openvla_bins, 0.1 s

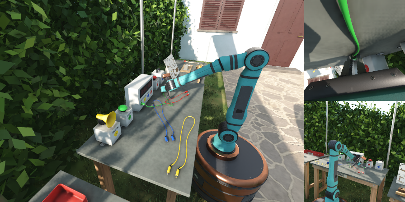R 115 -93 1333, -21 15 97, -97 12 -23, 14. Camera 618, 1 -86 -51

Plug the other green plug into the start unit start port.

129 126 125 128 128 128 0
